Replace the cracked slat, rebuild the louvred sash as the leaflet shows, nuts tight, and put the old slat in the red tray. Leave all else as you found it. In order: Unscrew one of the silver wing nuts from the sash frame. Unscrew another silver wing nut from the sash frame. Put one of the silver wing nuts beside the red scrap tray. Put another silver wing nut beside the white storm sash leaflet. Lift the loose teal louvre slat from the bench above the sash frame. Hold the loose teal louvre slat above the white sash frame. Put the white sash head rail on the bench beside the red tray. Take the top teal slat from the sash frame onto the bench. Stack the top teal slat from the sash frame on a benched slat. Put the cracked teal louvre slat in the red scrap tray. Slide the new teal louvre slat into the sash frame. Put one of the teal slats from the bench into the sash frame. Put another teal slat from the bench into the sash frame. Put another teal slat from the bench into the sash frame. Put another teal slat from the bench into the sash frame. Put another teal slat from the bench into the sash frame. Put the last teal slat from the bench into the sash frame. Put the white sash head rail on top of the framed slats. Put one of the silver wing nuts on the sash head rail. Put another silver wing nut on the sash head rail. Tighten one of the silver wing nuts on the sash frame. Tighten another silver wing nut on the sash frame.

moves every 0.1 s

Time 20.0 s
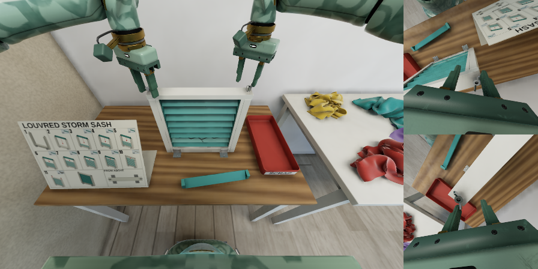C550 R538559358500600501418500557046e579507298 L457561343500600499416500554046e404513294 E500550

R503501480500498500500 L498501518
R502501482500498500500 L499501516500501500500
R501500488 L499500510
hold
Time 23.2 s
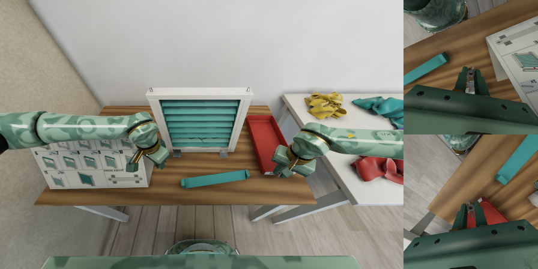C550 R575627304500600501416500555017e627538267 L457625310500600498416501555017e391549289 E500550

R511539484 L500548503
R507535489 L500540502
R503529495 L500533501
R501524498 L500527500
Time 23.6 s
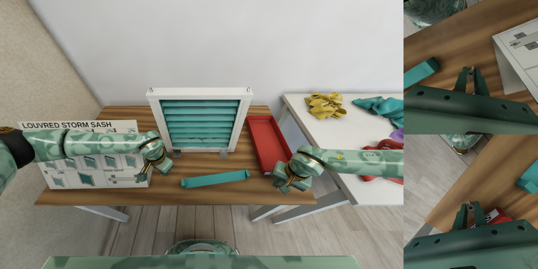C550 R579642299501600500416500555017e627545267 L457643311500600499416501555017e395560289 E500550

R500514500 L500515500
hold
hold
L500499499
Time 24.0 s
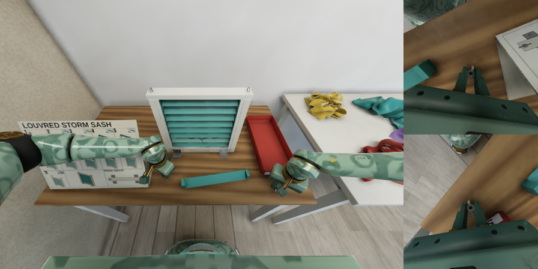C550 R579646299501600501416500555017e626547268 L457647311500600499416500555017e396562288 E500550

R500500499 L500500499
R499504499500498500500 L499504500
R497508498500497500523 L499508500500501500523
R498507499
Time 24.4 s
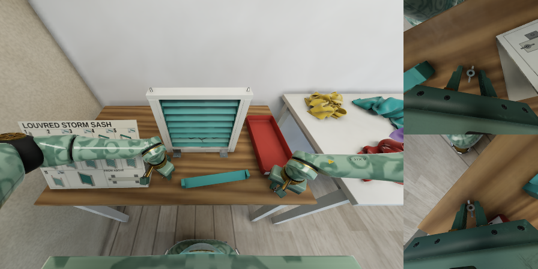C550 R578648299501600500415500553034e626548269 L457649311500600499417500555040e396563288 E500550

R499502500 L500502499
hold
hold
hold
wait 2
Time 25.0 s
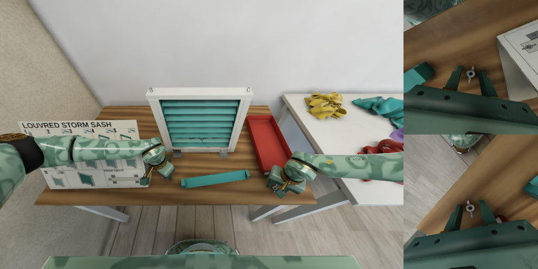C550 R578649299501600501415500553040e625548269 L457649311500600499417500556040e396563288 E500550

R500485499 L500486500
R499472500500502500510 L499471499500501500500
R497472500500511500500 L493457498500505500500
R495481501500521500500e502493498 L486451498500509500500
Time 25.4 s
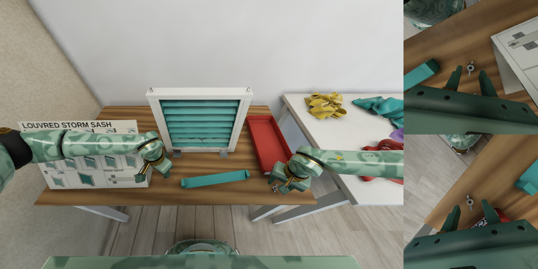C550 R578640299501600501419500558050e627545266 L456639311500600499419500558040e392557288 E500550

R493489503500530500500e499497503 L482448498500513500500
R492494505500537500500 L479448497500515501500
R491495505500542500500 L478448496499516501500
R490495505500545500500 L478449496499516501500
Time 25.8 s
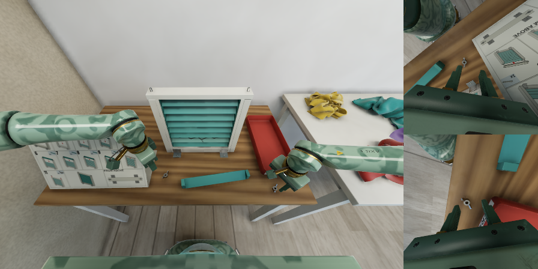C550 R574636301501600501458500591050e627545267 L448617310500600500432500573040e383542283 E500550

R489495506500547500500 L478448496499516500500
R489495506500548500500 L478448497499516500500
R490495506500548500500 L478448497499516501500e485470479
R490494506501547500500 L478448497499516501500e489472480
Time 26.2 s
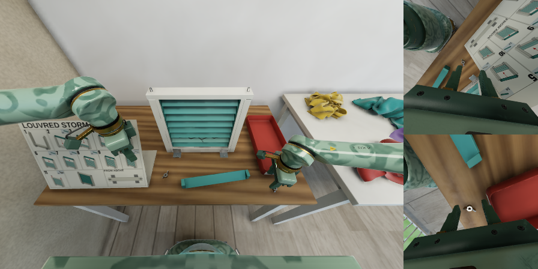C550 R570634304501600500526500596050e625548270 L438595309500600500451501587040e376530274 E500550

R490494505501547500500 L478448497500516501500e488475478
R489495505500547500500 L478447497500516500500
R489495506500547500500 L477448497499516500500
R490495506501547500500 L476449499499516501500
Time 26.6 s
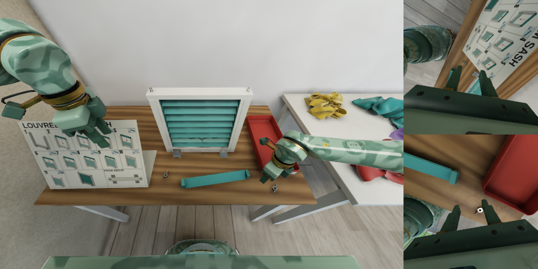C550 R565632306501600500582499557050e623551272 L429573308501600500472501596040e371521265 E500550

R490495505501547500500e495505506 L473451503500517501500
R489495506500547500500 L470455507500516501500
R489495507500548500500 L472467509499513501500
R489497506500547500500 L478478509499510501500
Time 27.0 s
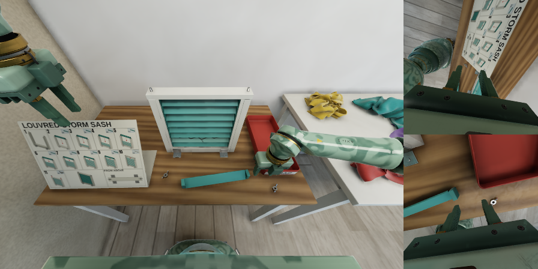C550 R561630308501600500600499500050e620554274 L419556309501600500492500600040e370515258 E500550

R490498506501547500500 L488488506
R489499506501547500500
R489500506500546500500
R489500506500545500500 L499500500500500500500
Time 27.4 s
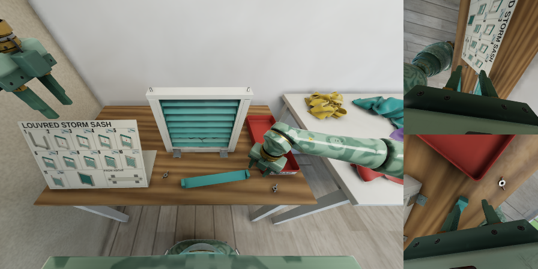C550 R556630311501600501571500430050e617560276 L415552311500600499499501600040e370514258 E500550

R490500505500541500500
R492500504501535500500
R494503503501528500500
R495507502500521500500
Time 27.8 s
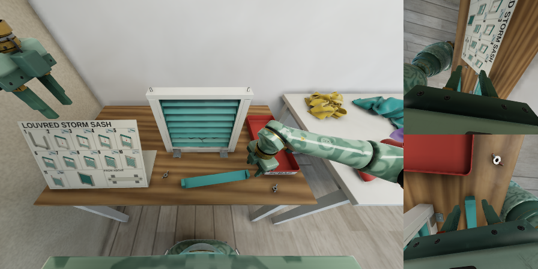C550 R553630313501600501526501403050e614564277 L415552311500600499499501600040e370514258 E500550

R497515501500512500500
R499521501500505500500e495508500
R500515500
R500505500
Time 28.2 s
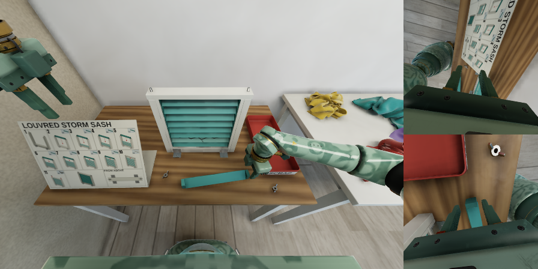C550 R552637314501600500515500401050e612568277 L415552312500600499499501600040e370514258 E500550

hold
hold
R500506500
R500512500
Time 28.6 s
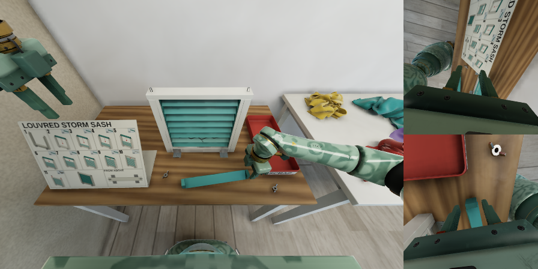C550 R552638314501600500515500401050e612568277 L415552312500600499499501600040e370514258 E500550

R500516499500501500500
R500516499
R500515500
R500513500
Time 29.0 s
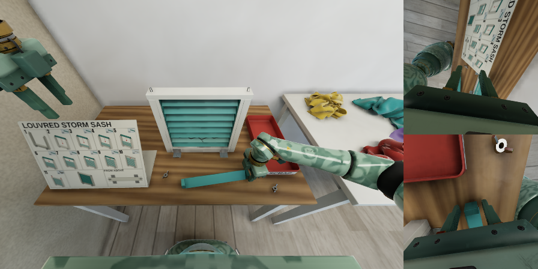C550 R552645314501600500514500401050e610572276 L415552312500600499499501600040e370514258 E500550

R500508500
R500503499
hold
R500499499500500500460
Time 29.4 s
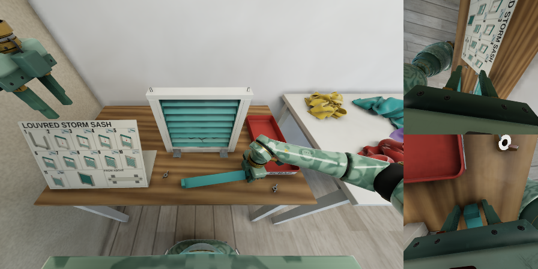C550 R552648314501600500514500401050e610573276 L415552312500600499499501600040e370514258 E500550

R500499500500500500460
R500499500500500500465
hold
R500497499
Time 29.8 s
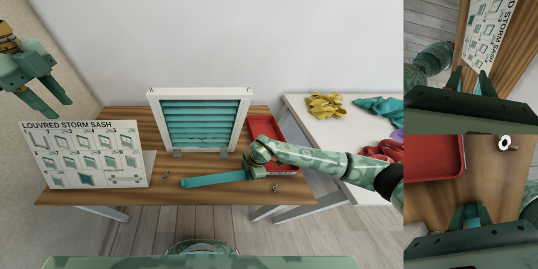C550 R552647314501600500514500401030e610573276 L415552312500600499499501600040e370514258 E500550

R500486500
R500472500
R498457503
R496449505500501500500 L502499500500500500522
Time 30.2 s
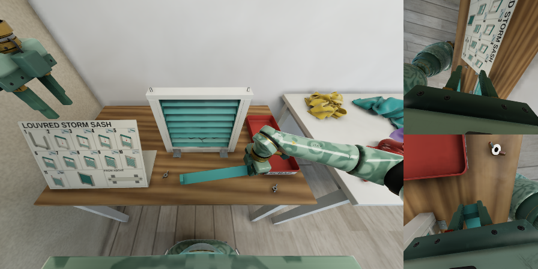C550 R551634315501600501514501401030e612568278 L415552312500600499499501600041e370514258 E500550

R494446508500502500500 L513498502502500500500
R493445510500503500500 L526497505504500500500
R492445512499503500500 L540495508507500500500
R492446512499503500500 L548493510508500500500
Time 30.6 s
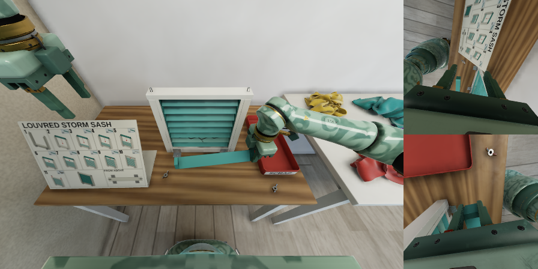C550 R548611319502600501510501401030e611558283 L427551314499600506499494600062e373512263 E500550

R492446512500503500500 L553493510509500500500
R492445512500503500500 L554493511509500499500
R492446511500503500500 L554493511509501499500
R492446512500503500500 L554493511509501499500e533485527
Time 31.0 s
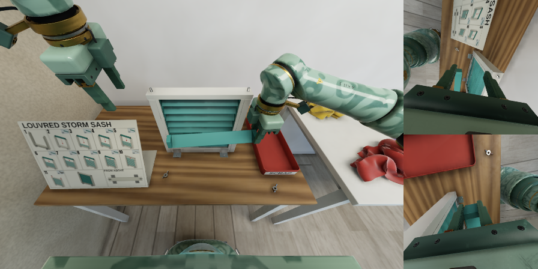C550 R545588324502600501506501400030e607546290 L449548319499598518500482598062e384507276 E500550

R492446512500503500500 L554493511510500499500
R492446511 L554492510510500499500
R492445511500502500500 L554493510509500499500
R492448511500503500500 L553493511509500500500
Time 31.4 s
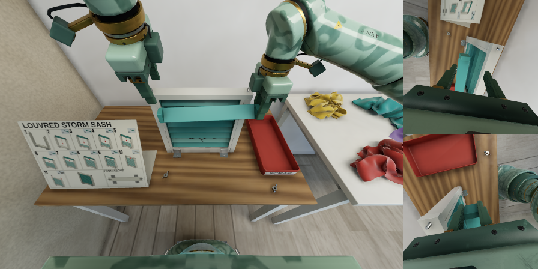C550 R541565329502600500502500400030e602531294 L472546324499595531499469595062e401501286 E500550

R493457509 L553493511509500500500
R495469506500502501500 L549496510509500499500
R498483503 L536505507507501499500
R499494501 L521512504504501499500
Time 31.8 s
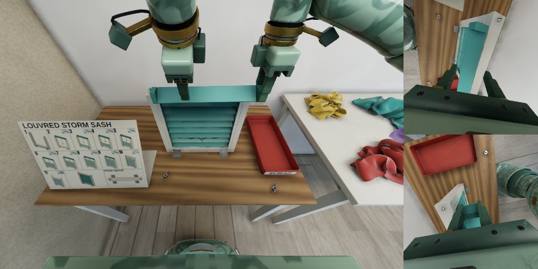C550 R540554332502600500500500400030e597521295 L489546328498591540500460591062e418498293 E500550

R499499500501500500500 L508510502
hold
L500499499501500500500
L500499499
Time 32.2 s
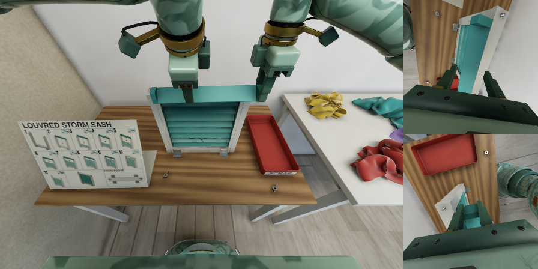C550 R540554332502600501500501400030e597521295 L490548328499591542500458591062e420499294 E500550

L500501500
L499509504500500499500
L499517507
L499520508500500498500
